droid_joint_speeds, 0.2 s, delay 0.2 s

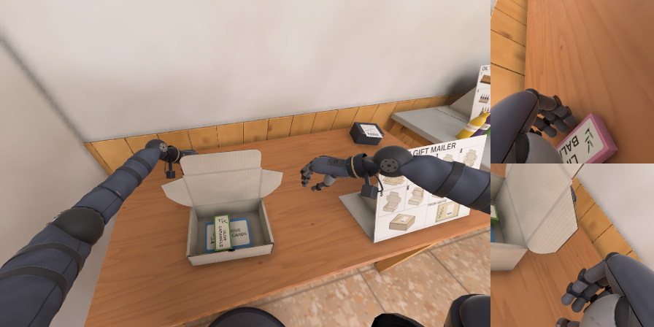R joints 62 85 -72 121 97 -35 -20, 459 -270 933, 14 15 -98, 65 73 20, 14, tips 15 32 125, 21 61 126, 4 61 126, -12 62 122, -27 63 109. L joints 60 20 -56 48 80 -55 -65, 711 141 796, 25 8 -97, -31 95 0, 61, tips 15 -9 124, 21 -85 125, 4 -85 125, -12 -85 122, -28 -85 109. Torso joints 664. Base. Head -8 44. Camera 131 -12 1379, 71 -10 -70, -14 -99 0

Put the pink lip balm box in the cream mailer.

[0.00, 0.00, 0.00, 0.00, 0.00, 0.00, 0.00, 0.86, 0.000, 0.000, 0.000, 0.000, 0.000, 0.000, 0.000, 0.000, 0.000, 0.000, 0.000, 0.000, 0.000, 0.000, 0.000, 0.00, 0.00, 0.00, 0.00, 0.00, 0.00, 0.00, 0.73, 0.000, -0.021, 0.000, 0.000, 0.030, 0.000, 0.000, 0.035, 0.000, 0.000, 0.035, 0.000, -0.001, 0.021, 0.000, 0.000, 0.000, 0.000, 0.00, 0.00, 0.00]
